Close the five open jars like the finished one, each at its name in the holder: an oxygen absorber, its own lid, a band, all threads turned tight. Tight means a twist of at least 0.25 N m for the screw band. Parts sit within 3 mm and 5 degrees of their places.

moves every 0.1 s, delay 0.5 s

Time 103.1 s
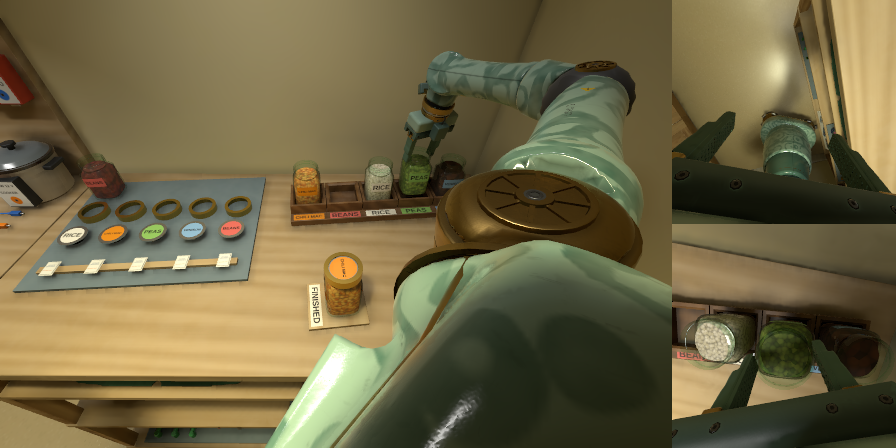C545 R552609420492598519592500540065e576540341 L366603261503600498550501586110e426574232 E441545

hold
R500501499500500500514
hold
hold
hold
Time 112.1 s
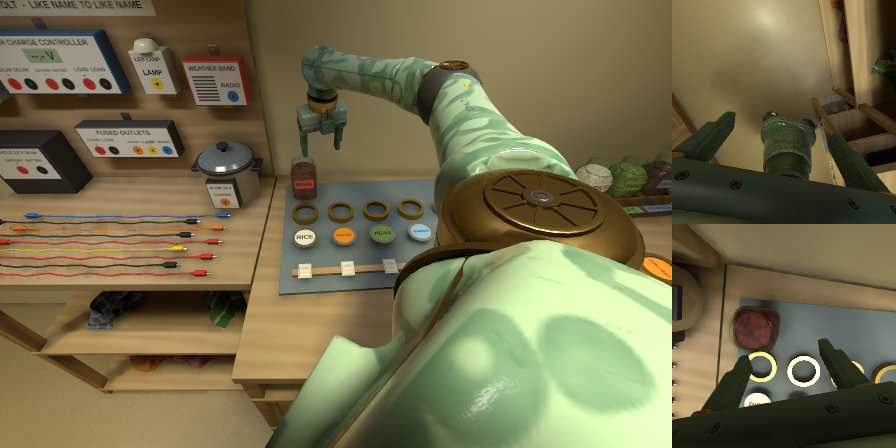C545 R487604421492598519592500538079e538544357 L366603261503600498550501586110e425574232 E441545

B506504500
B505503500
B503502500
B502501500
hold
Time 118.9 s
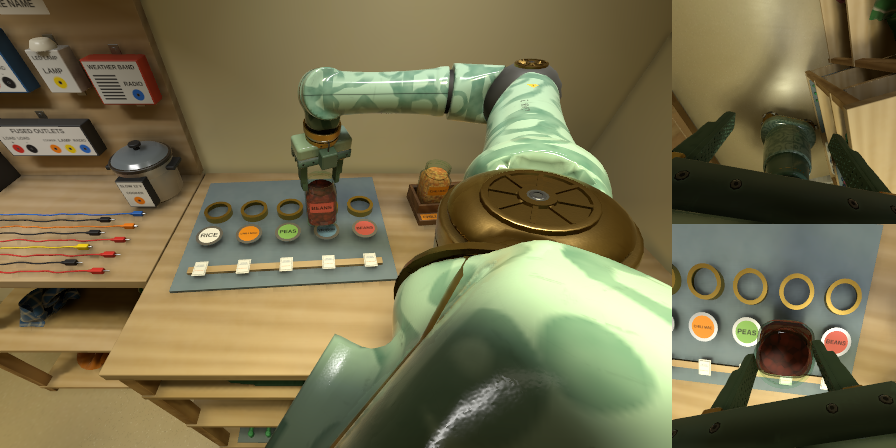C545 R488602383492598519592500540065e564542350 L366603261503600498550501586110e429574232 E441545

B454474500
B454474500
B456475500
B457476501
B459477501
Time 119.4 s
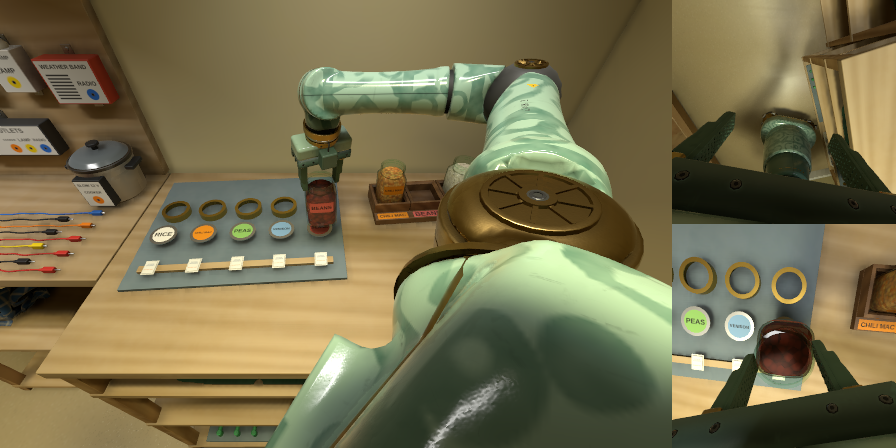C545 R488602383492598519592500540065e564542350 L366603261503600498550501586110e428574232 E441545

B461477500
B462478500
B464480500
B466481500
B469482500
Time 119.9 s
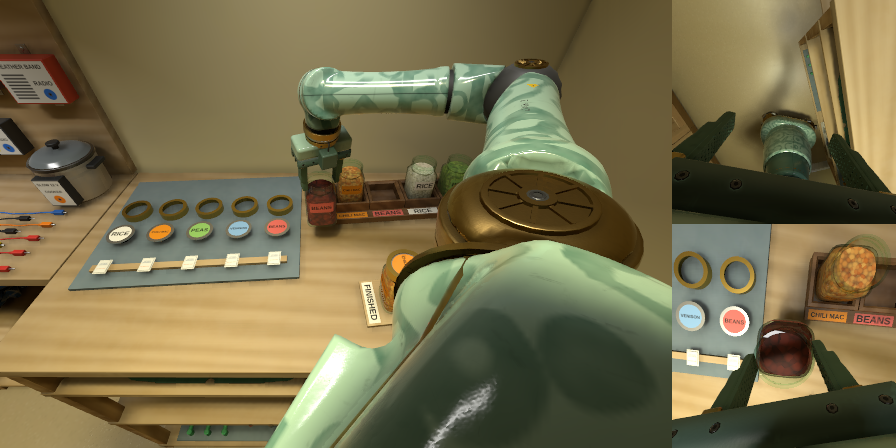C545 R488602383492598519592500540065e564542350 L366603260503600497550501586110e428574232 E441545

B472484501
B475486500
B477487500
B479488500
B482490500
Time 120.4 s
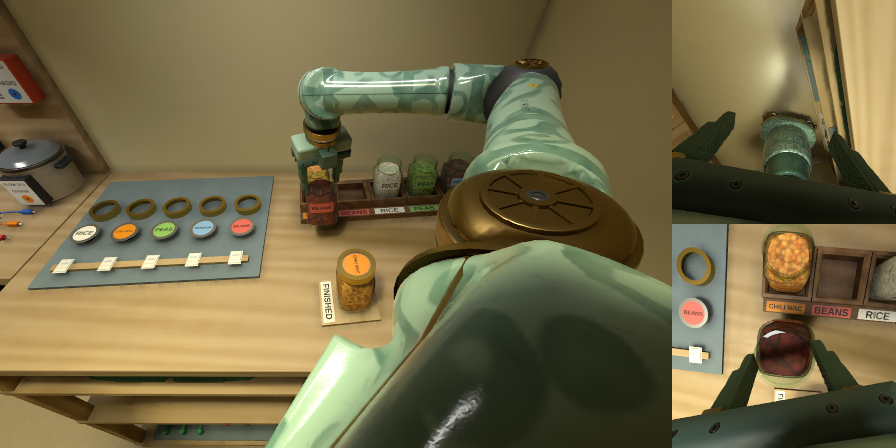C545 R488602383492598519592500540065e563542350 L366603261503600498550501586110e427574233 E441545

B486492500
B489494500
B492495500
B495497500
hold
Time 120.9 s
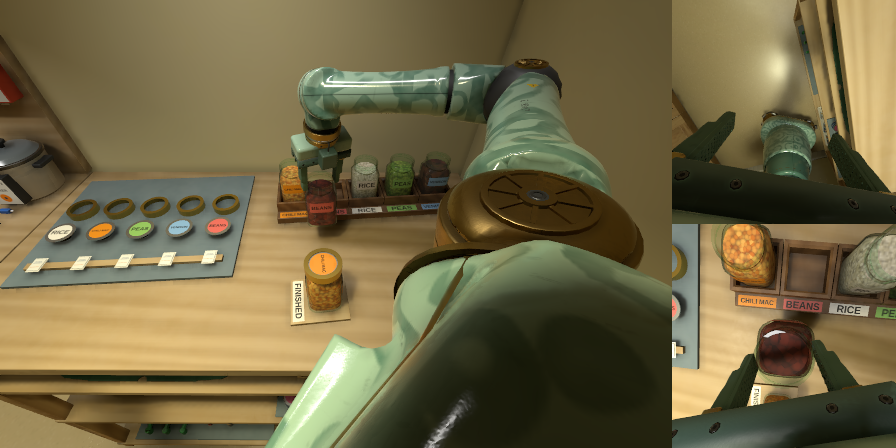C545 R488602383492598519592500540065e562542350 L366603261503600498550501586110e426574232 E441545

hold
hold
hold
hold
R499498512
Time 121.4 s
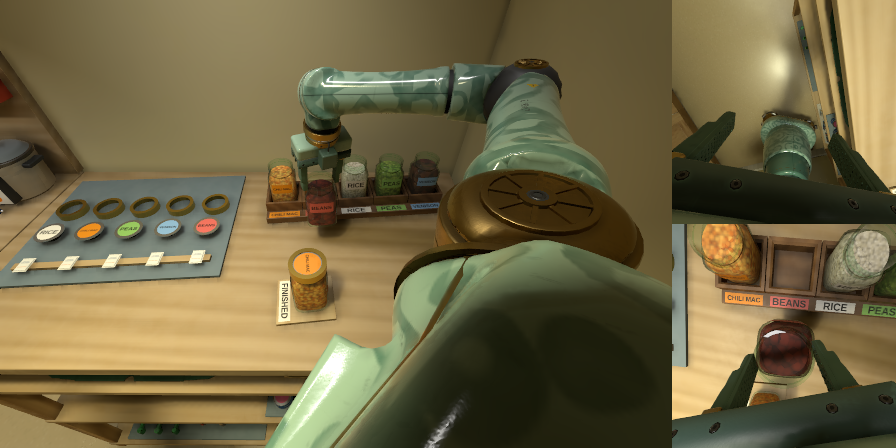C545 R488602383492598519592500540065e561542350 L366603260502600497550501586110e425574232 E441545

R497498527
R496498541
R495498549500500499500
R495498551
R496498548500500500500
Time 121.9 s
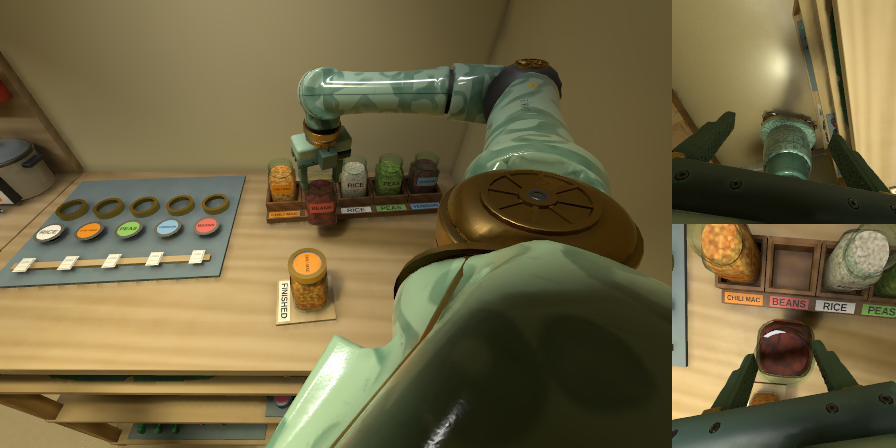C545 R488602384492598519592500540065e560542351 L366603261503600498550501586110e425574232 E441545

R497501536
R498506523
R499512512
R501516504
R501517499
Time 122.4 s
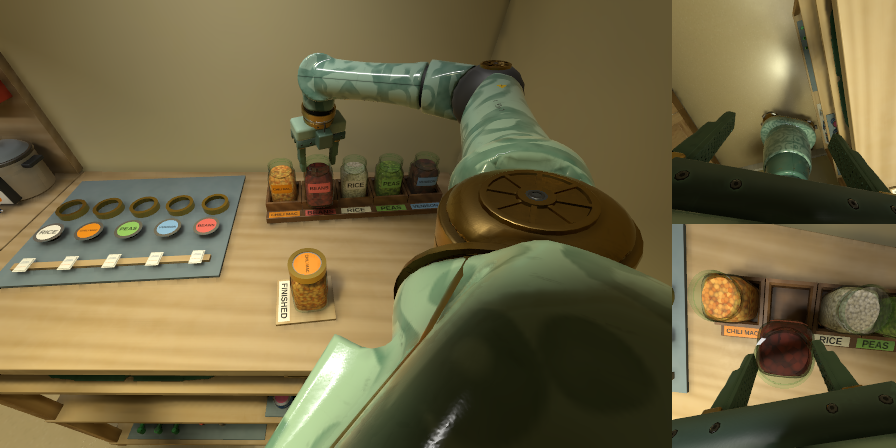C545 R485603407492598518592500540065e546544355 L366603260503600497550501586110e426574232 E441545

R501516499
R500509499
hold
hold
R500498499499500500500
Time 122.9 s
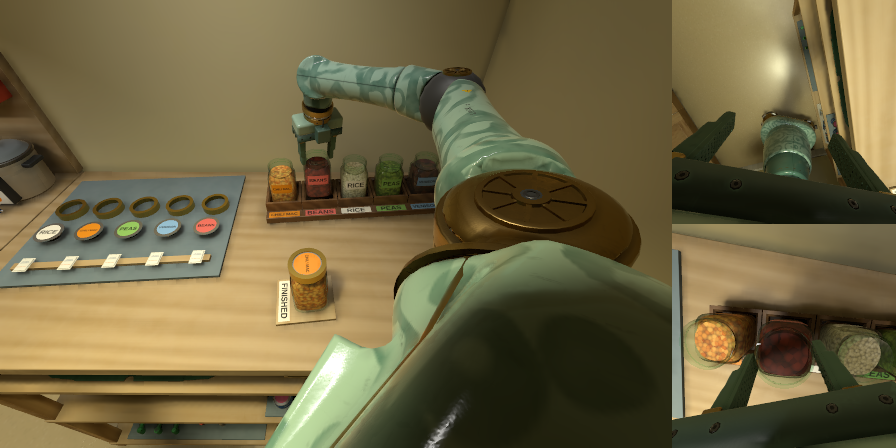C545 R485610417492598518592500540065e540547356 L366603261503600498550501586110e426574232 E441545

hold
hold
R500500499500500500514
hold
hold
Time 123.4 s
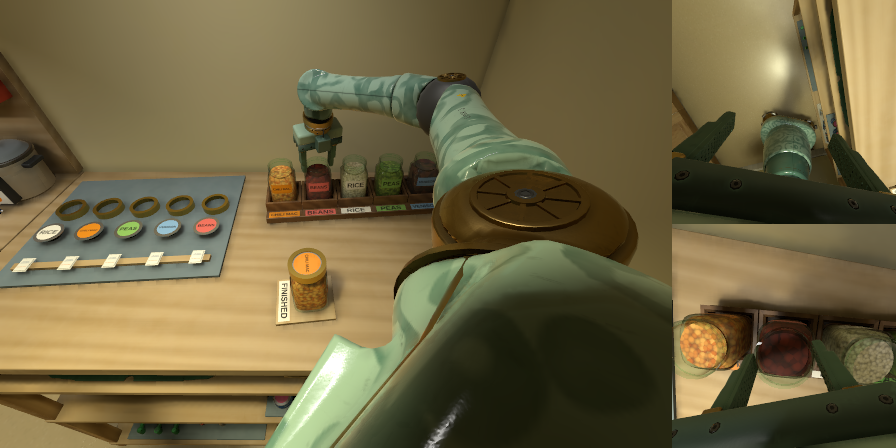C545 R484614417492598519592500539065e540548356 L366603261503600498550501586110e426574232 E441545

hold
R501498499
R501488499499500500500
R499478498498500499467
R493479493497503499500
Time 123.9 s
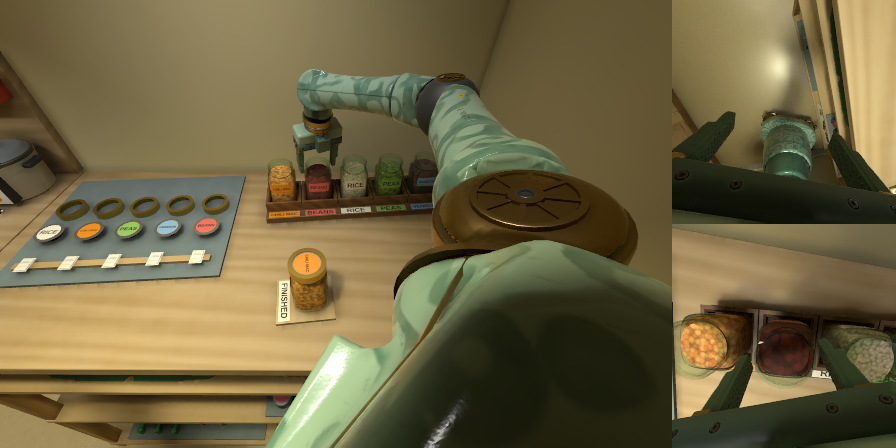C545 R484614417492598518592500539079e539548357 L366603261503600498550501586110e426574233 E441545

R483486485497507499500
R471493475496510498500e481495503
R462498468495513498500
R458502465495514498500
R458506464495514499500
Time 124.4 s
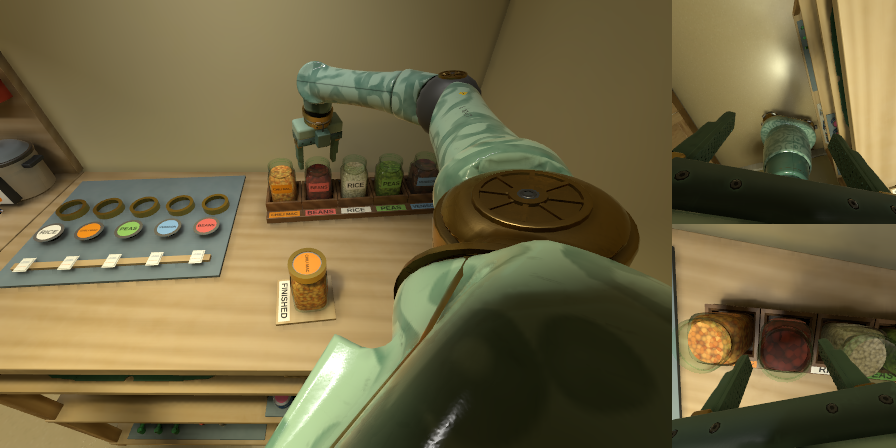C545 R484608416493598516592500539058e539546357 L366603261503600498550501586110e426574233 E441545

R460512465494512499500
R460518466494510500500
R460521467495506500500
R460522467497502500500
R461521468
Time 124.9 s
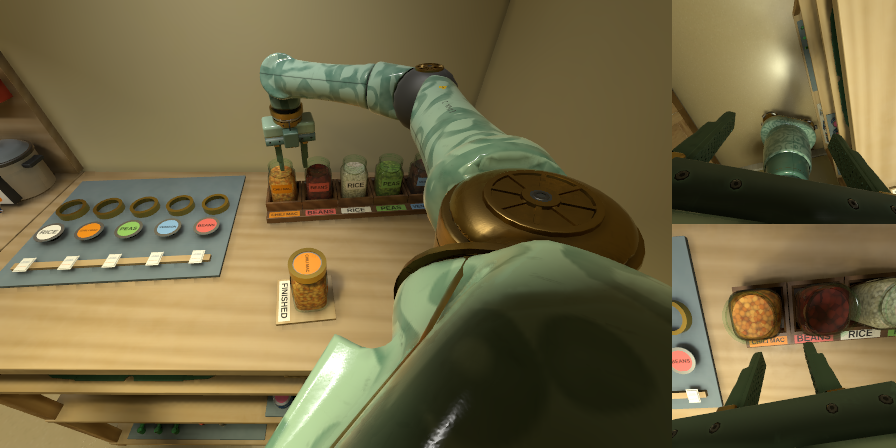C545 R466606401499600508598500518046e526545357 L366603261503600498550501586110e426574233 E441545

R461522469
R460522468
R461522469e463509484
R461522469
R462520470
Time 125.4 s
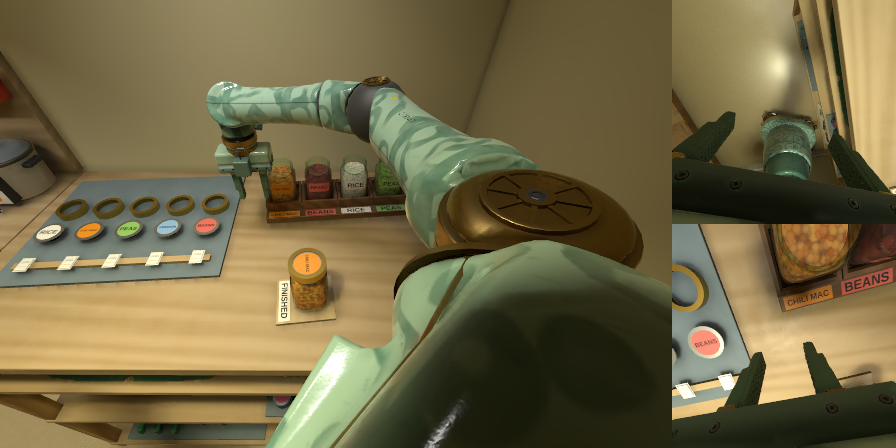C545 R444617383500600500600500506046e508551354 L366603261503600498550501586110e426574233 E441545

R469516475
R478512482
R489506491
hold
hold
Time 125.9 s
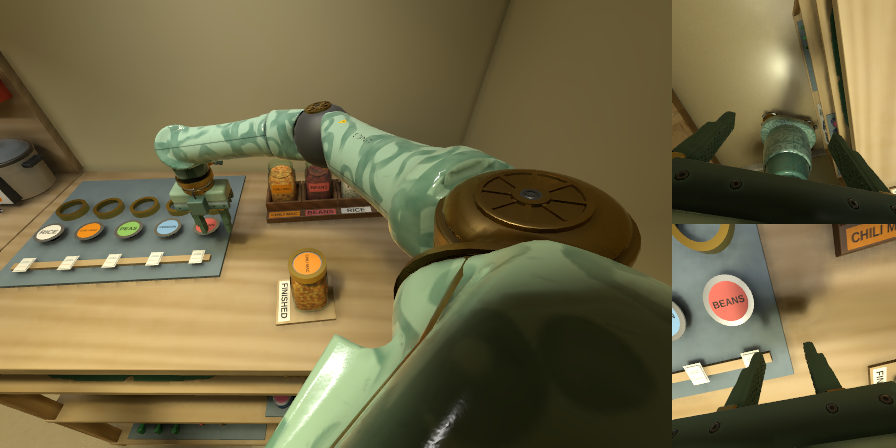C545 R423629366500600500600500506046e488557344 L366603261503600498550501586110e426574233 E441545

hold
hold
hold
R496508501
R493516502
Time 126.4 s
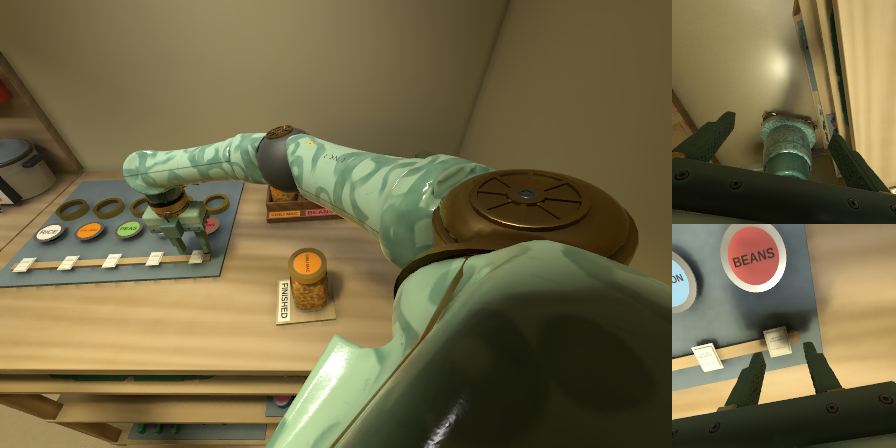C545 R415634360500600500600500506046e482559339 L366603261503600498550501586110e426574233 E441545

R495518501
R498514500
R500508500
hold
hold
R500499500500500500482
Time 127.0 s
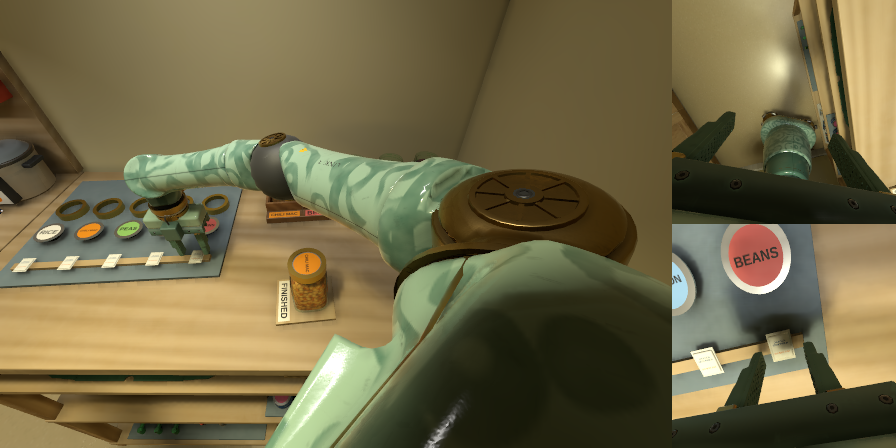C545 R413638360500600500600500506046e477563334 L366603261503600498550501586110e426574233 E441545

hold
hold
hold
hold
hold
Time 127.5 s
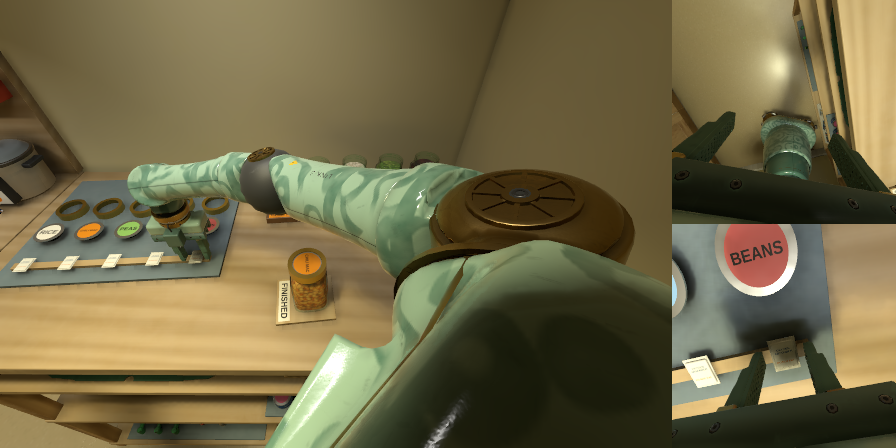C545 R413641361500600500600500506046e476564332 L366603261503600498550501586110e426574233 E441545

R503490500
R507482502
R521480508
R535482513500499500500
R545482518
R550483520e553484529
R552483520e552484524
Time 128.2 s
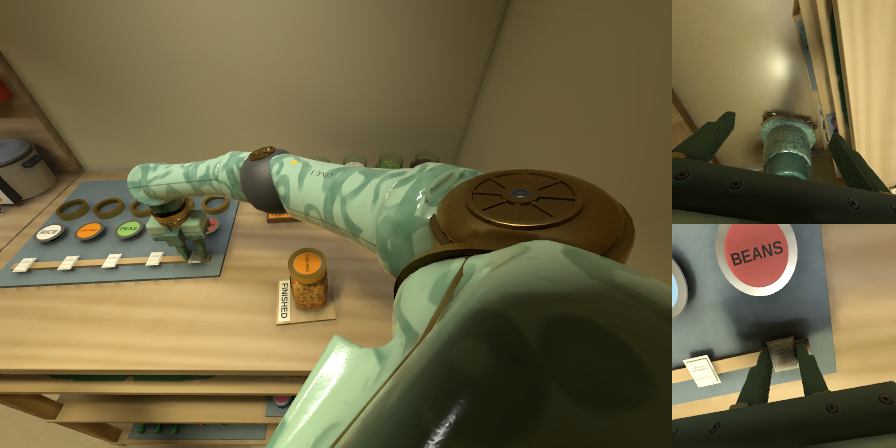C545 R414639361500600500600500506030e479562336 L366603261503600498550501586110e426574233 E441545

R552483519
R552483520
R552483520
R552483520
R551483520
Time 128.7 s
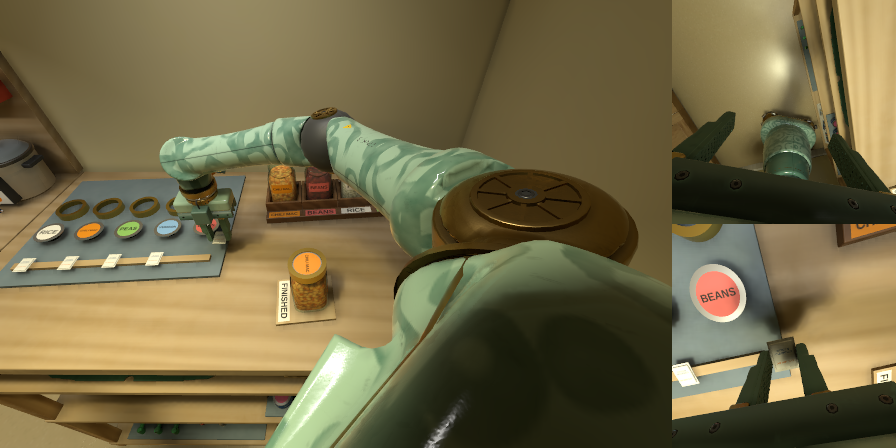C545 R434629369499600501600500507030e505555352 L366603261503600498550501586110e426574232 E441545

R551483521
R551483520
R550483520499499500500
R550483520
R551483520
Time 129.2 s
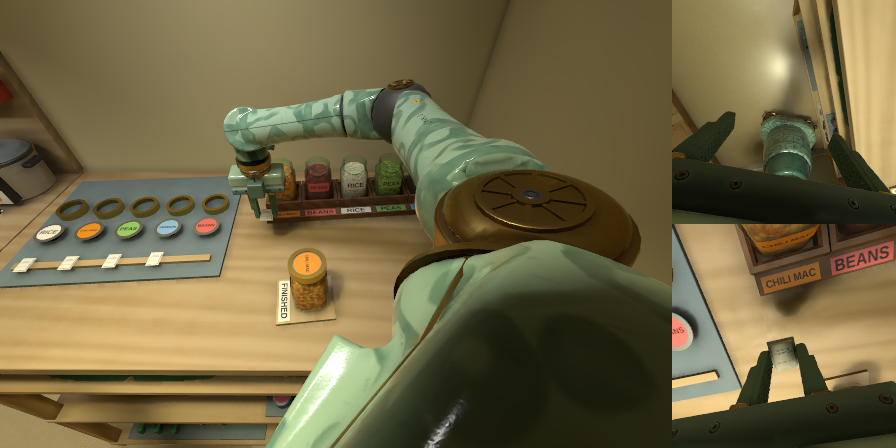C545 R461620380499600501600501507030e531549357 L366603261503600498550501586110e426574233 E441545

R551483520
R550486519
R551489520
R552493521
R553497521
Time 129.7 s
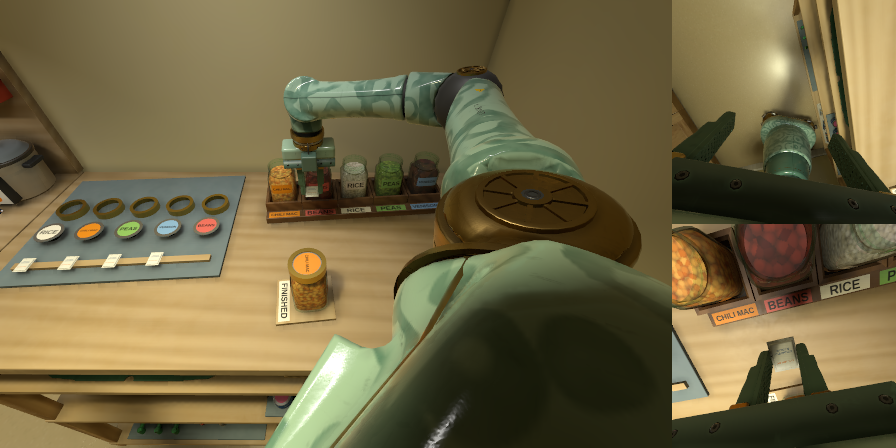C545 R488611391499600500600501508030e552544354 L366603261503600498550501586110e426574233 E441545

R552499521
R551499520
R551500520500499500500
R552500520
R552500521
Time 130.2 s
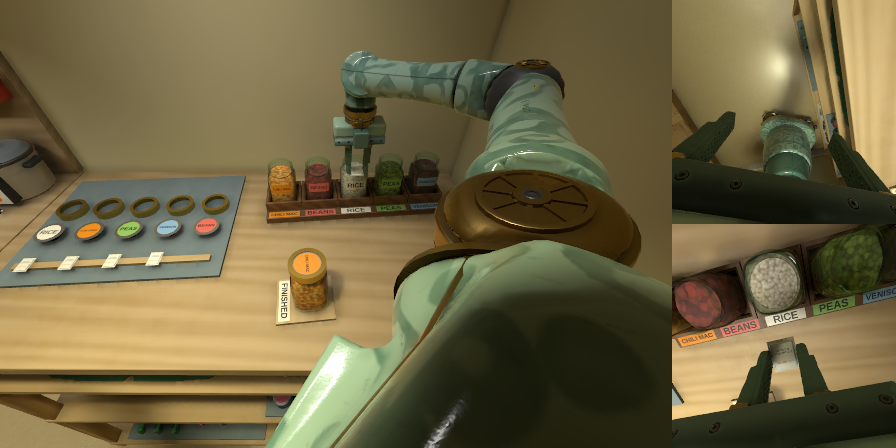C545 R516605403499600500600501508030e565541348 L366603261503600498550501586110e426574233 E441545

R550500520
R540500517
R528500512
R515499506
hold
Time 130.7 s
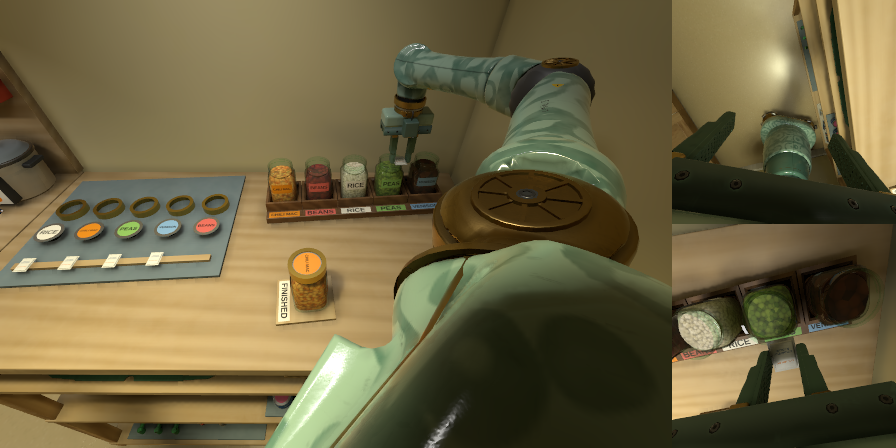C545 R544605414499600500600501509030e568540347 L366603261503600498550501586110e426574233 E441545

hold
hold
R500500500
B502497501
B504493502
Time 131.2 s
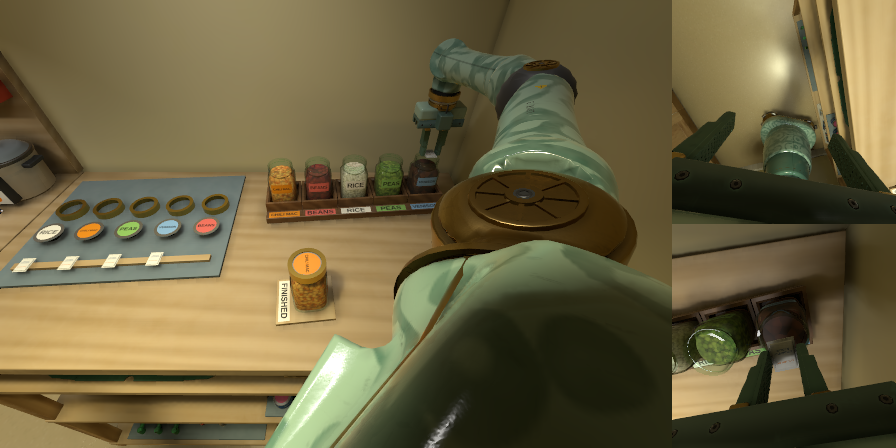C545 R560606421499600500600501509030e565542348 L366603261503600498550501586110e426574232 E441545

B504493502
hold
hold
hold
hold
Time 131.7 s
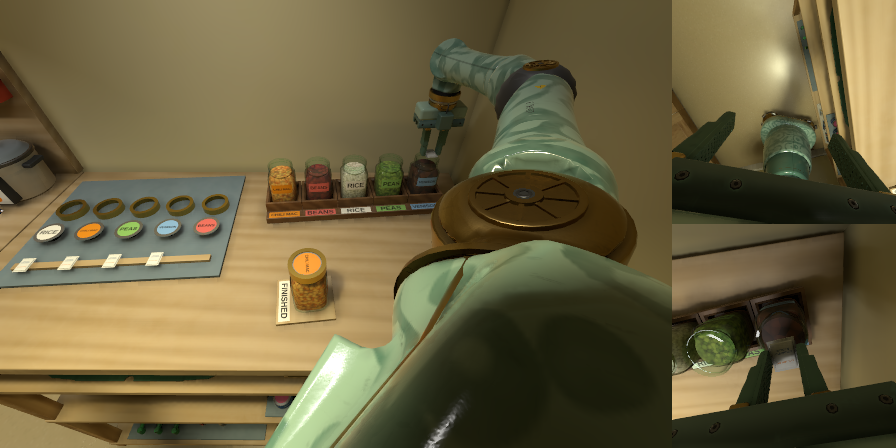C545 R560605421500600501600500509030e565542350 L366603261503600498550501586110e426574234 E441545

hold
hold
hold
hold
R501504499500501500500
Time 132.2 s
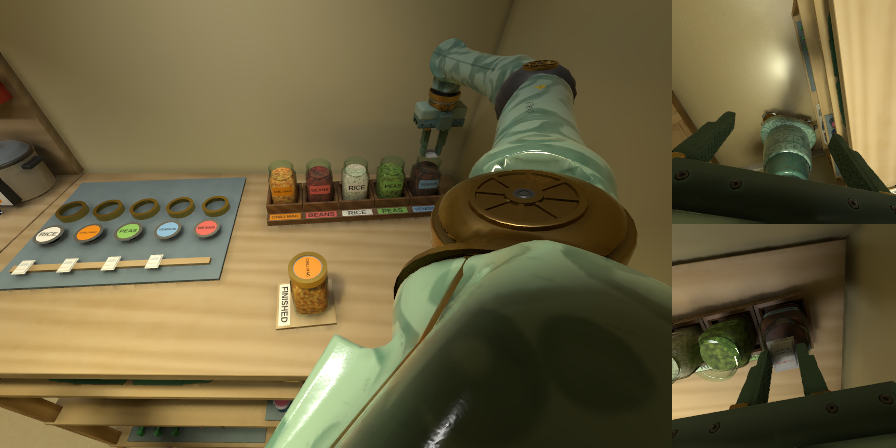C545 R560605421500600501600500509030e565542349 L366603261503600498550501586110e426574233 E441545

R503509499
R502513499499501500500
R501515499
R500516500
R500514499
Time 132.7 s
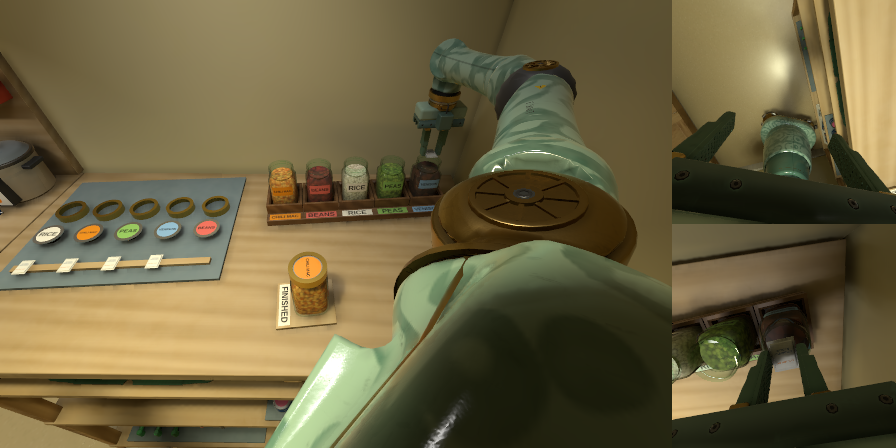C545 R560606421500600501600500509030e565542349 L366603261503600498550501586110e426574233 E441545

R500508499
hold
R500500500
hold
hold
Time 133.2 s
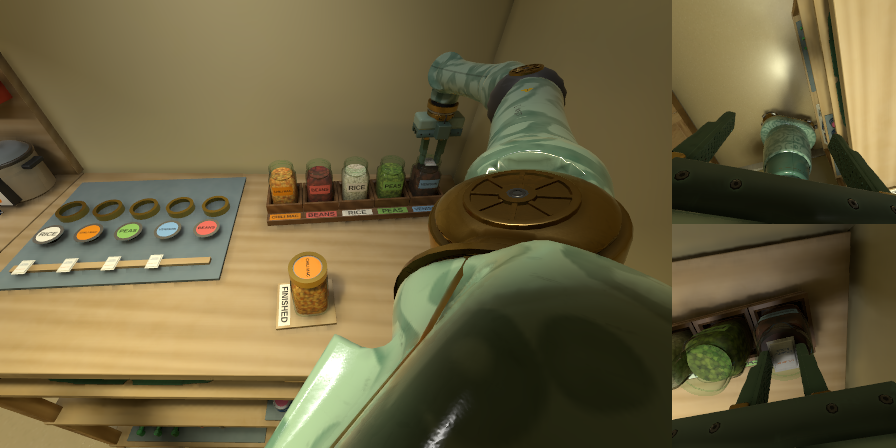C545 R560614421500600500600500508030e562544350 L366603261503600498550501586110e426574233 E441545

R500499500500500500504
hold
R500499499
hold
hold
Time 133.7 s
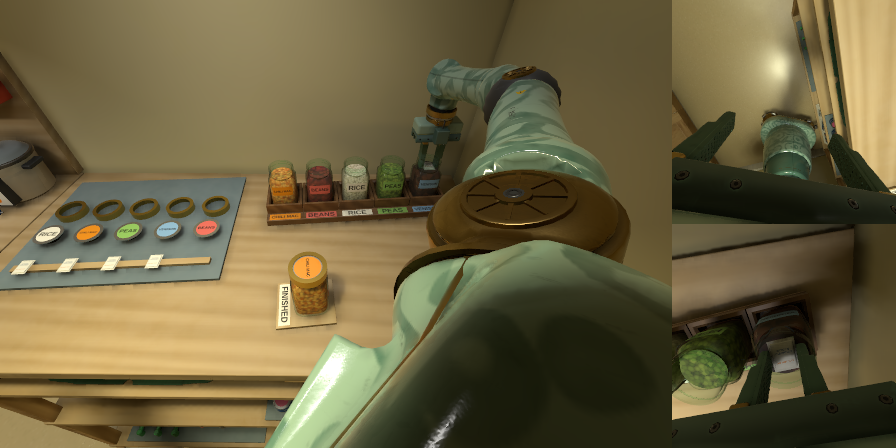C545 R560615421500600500600500508030e562544350 L366603261503600498550501586110e426574233 E441545

hold
R500498500
R500489500
R500478500
R500473499
R496475498501500500513
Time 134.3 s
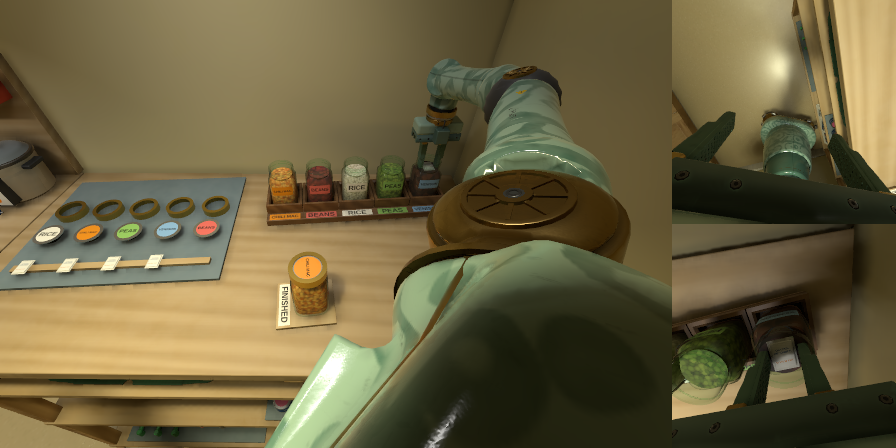C545 R560615420500600500600500508034e562544350 L366603261503600498550501586110e426574233 E441545

R483484494
R470493489
R458499485
R451501483
R447502482500501500500
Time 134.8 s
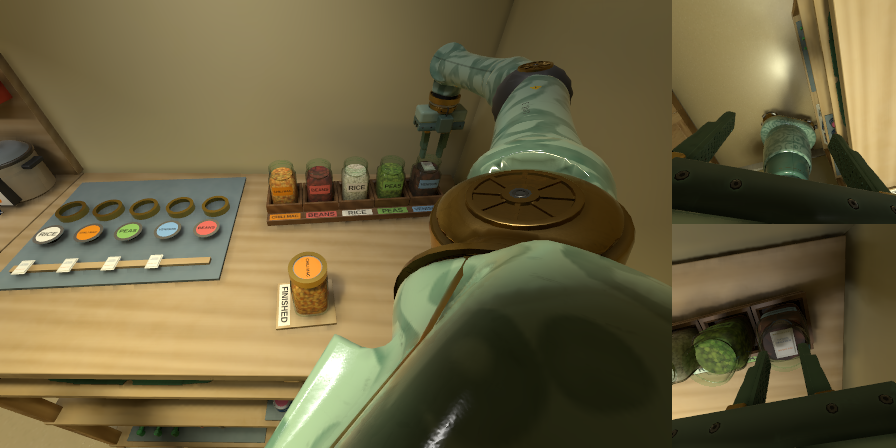C545 R560605420500600500600500508047e565541348 L366603261503600498550501586110e426574233 E441545

R446502482
R447501482
R447501482
R447501482
R447502482
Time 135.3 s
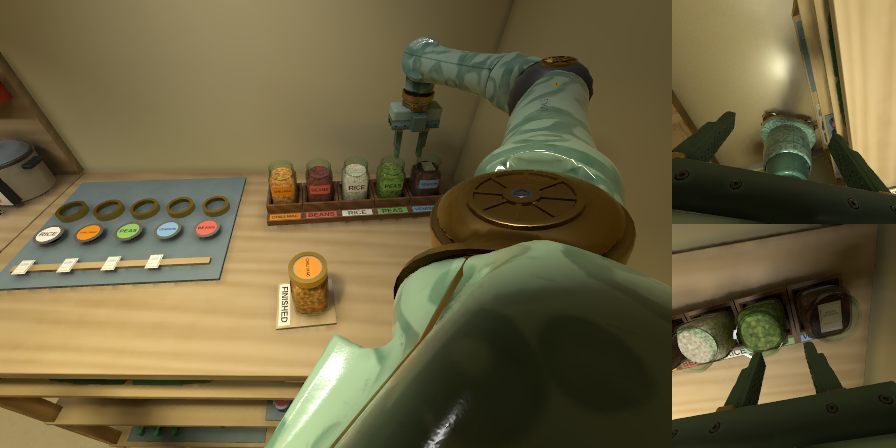C545 R537604413500600501600500507047e568540347 L366603261503600498550501586110e426574233 E441545

R447503482500501500500
R447504482
R448507483e469505510
R449511482
R450514482
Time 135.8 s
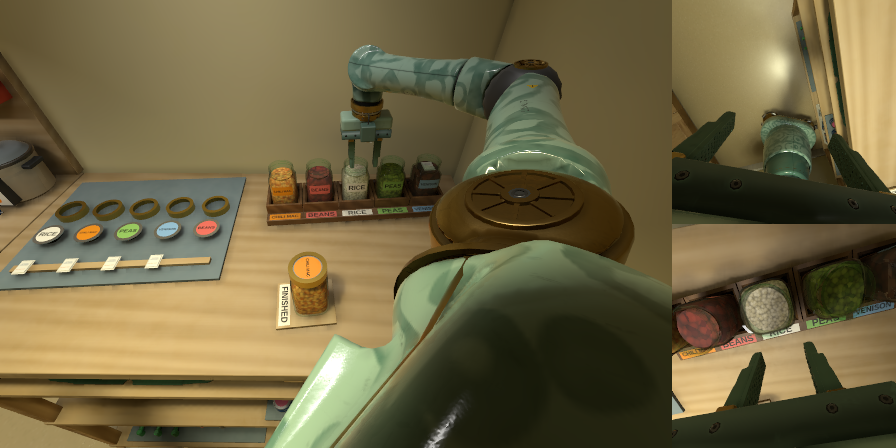C545 R508605403500600500600500507047e559543351 L366603261503600498550501586110e426574233 E441545

R452517480
R452517479
R452517477
R453517476
R454517475
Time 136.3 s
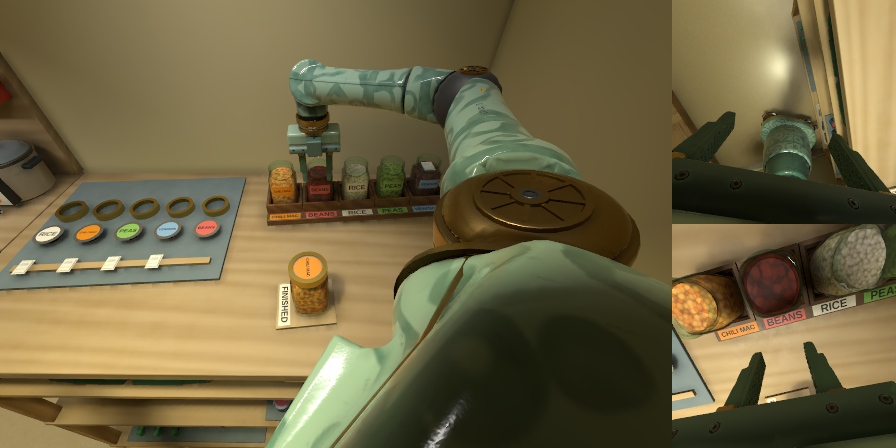C545 R480610393500600500600500506047e542546356 L366603261503600498550501586110e426574233 E441545

R454517474501500501500
R455517473
R456517471
R457517470
R458517469
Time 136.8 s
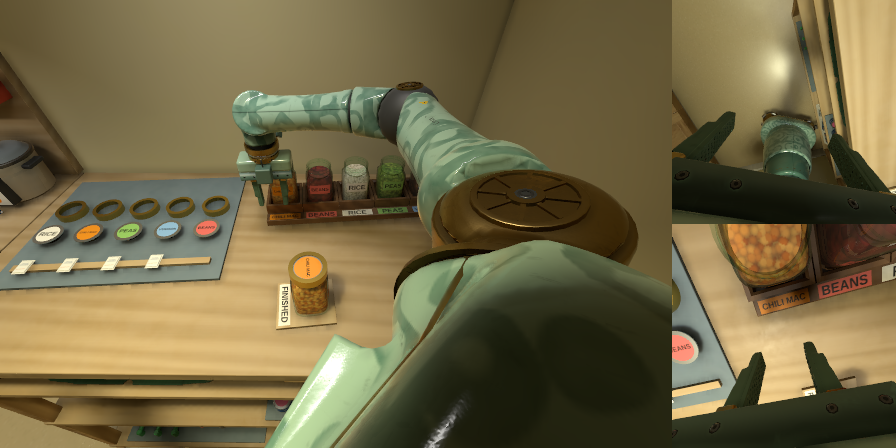C545 R455620381500600499600500506047e521552356 L366603261503600498550501586110e426574233 E441545

R460516469
R468513474
R477509481
R488504490
hold
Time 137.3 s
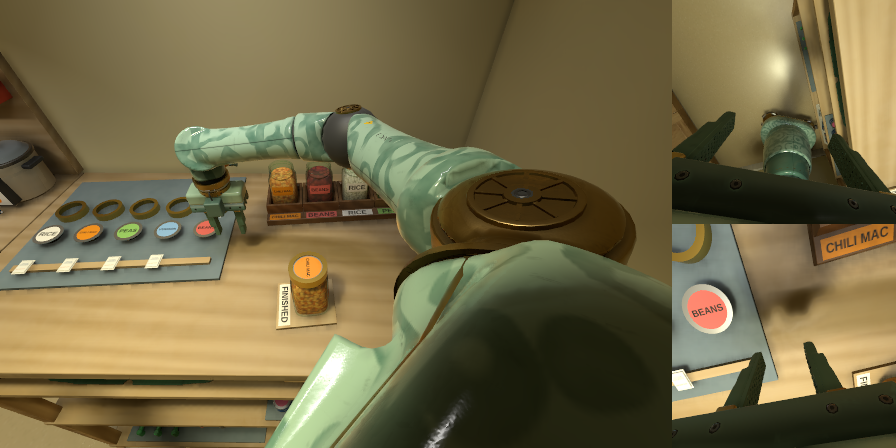C545 R431629365500600500600500506047e500559350 L366603261503600498550501586110e426574233 E441545

hold
hold
hold
hold
B502501500
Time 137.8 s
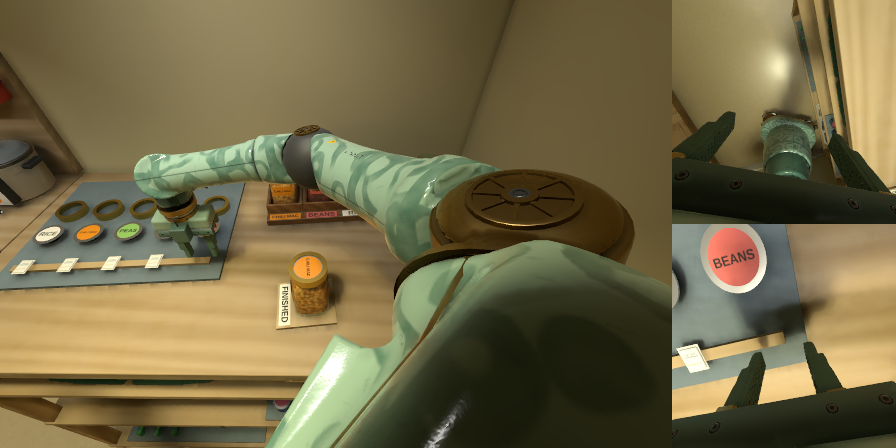C545 R420634357500600500600500505047e490562344 L366603261503600498550501586110e426574233 E441545

B506503500
B510506500
B514509500
B517510500
B519511501
B521513501
B522514500
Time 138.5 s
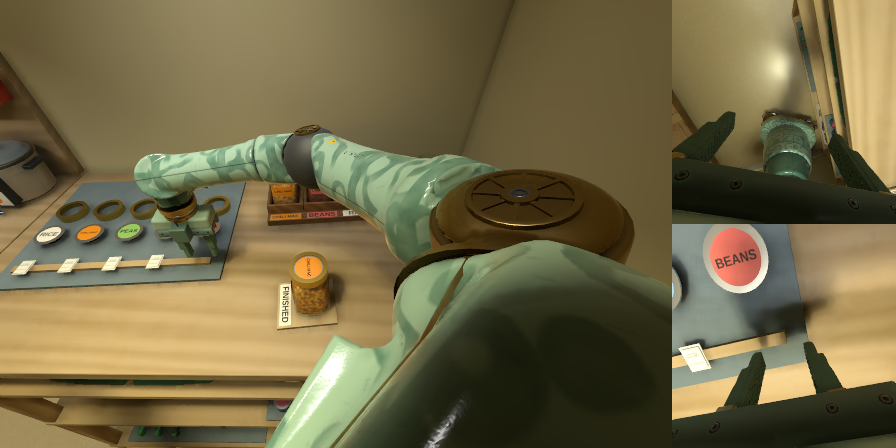C545 R420634357500600500600500506047e488562344 L366603261502600498550501586110e424574233 E441545

B523514500
B522513501
B521512501
B518511500
B516510500
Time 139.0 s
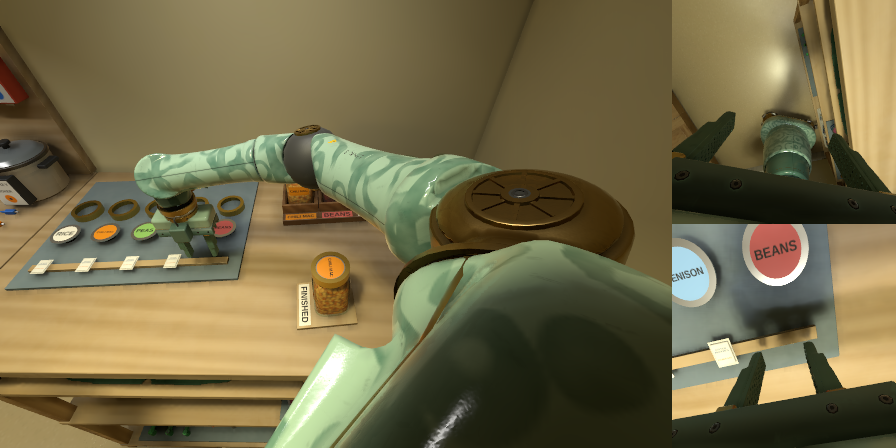C545 R420634357500600500600500506047e488562344 L366603261503600498550501586110e424574232 E441545

B513508500
B509505501
B505503500
hold
hold
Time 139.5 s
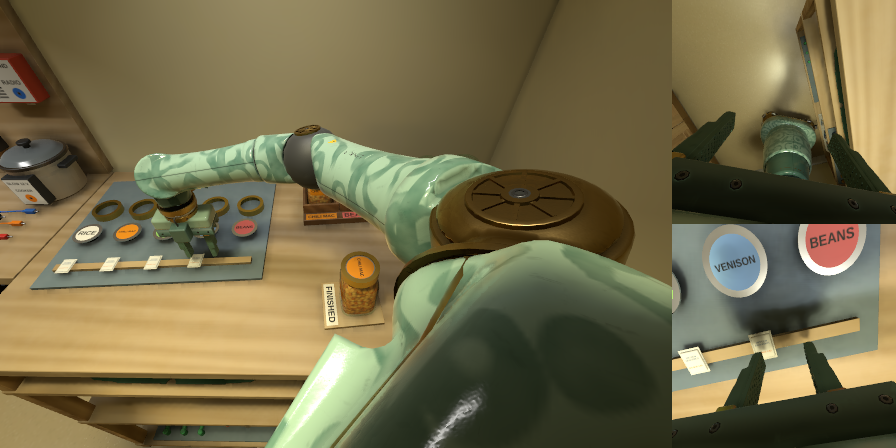C545 R420634357500600500600500506047e489562344 L366603261503600498550501586110e425574232 E441545

hold
hold
hold
R498508501
R496516502
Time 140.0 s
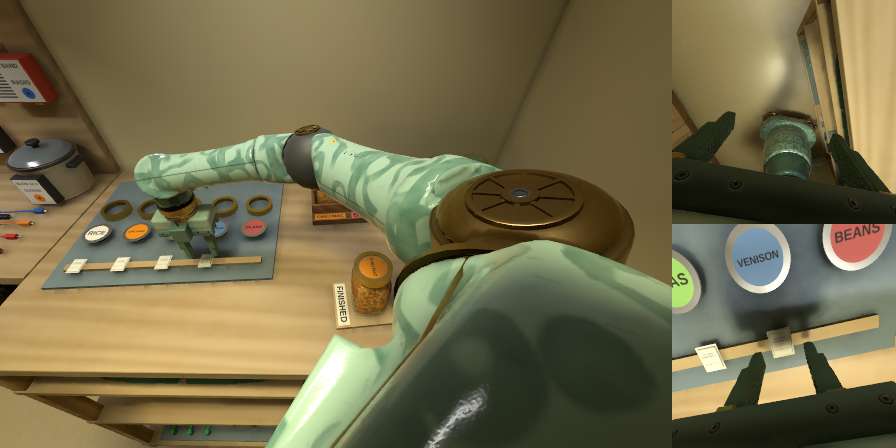C545 R420634357500600500600500506047e490562344 L366603261503600498550501586110e426574233 E441545

R497518501
R499515500
hold
R501502500
hold
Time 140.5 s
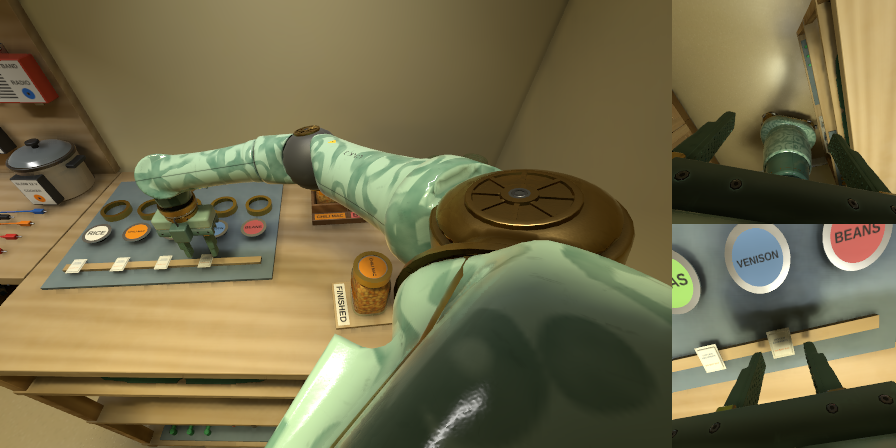C545 R420636357500600500600500506047e488564342 L366603261503600498550501586110e426574233 E441545

hold
R500500499500500500481
hold
hold
R501499500
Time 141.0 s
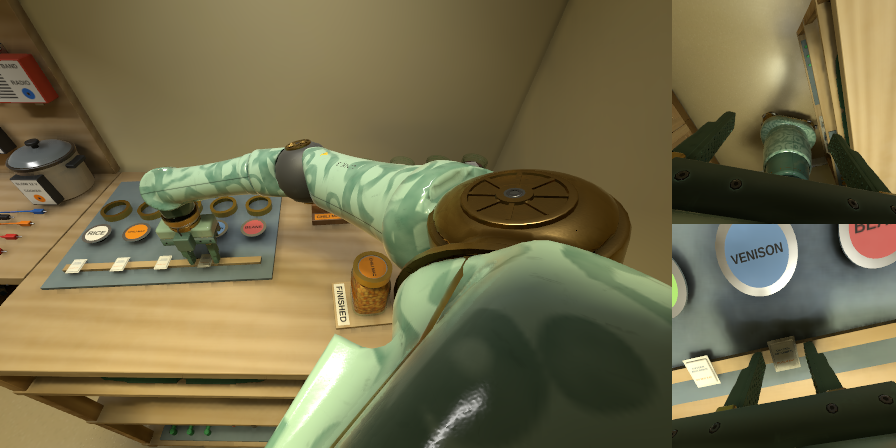C545 R419641358500600500600500506047e487566341 L366603261503600498550501586110e426574233 E441545

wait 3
R502490501
R507482502
R521479508
R535482514
R544482518
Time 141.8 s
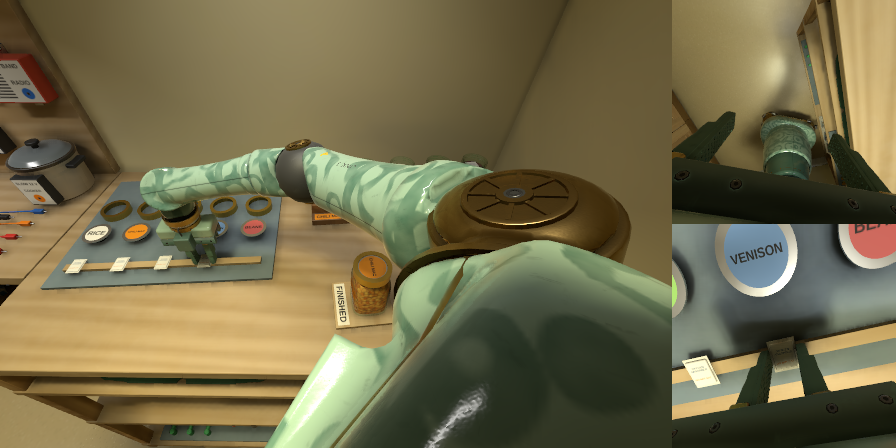C545 R419641358500600500600500506030e487566341 L366603261503600498550501586110e426574233 E441545

R549482520
R552482520
R551483520
R552482521499499499500
R552482521
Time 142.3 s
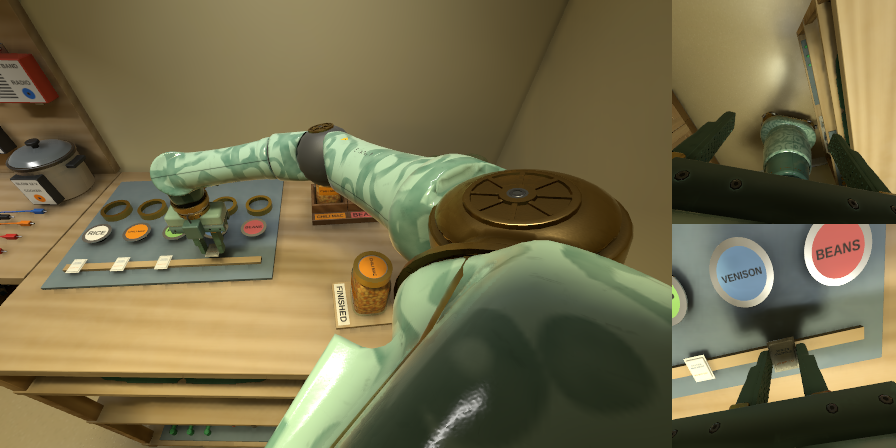C545 R430633362499600500600500506030e502560350 L366603261503600498550501586110e426574233 E441545

R551483520
R551483520
R551482520
R551482520
R551482520
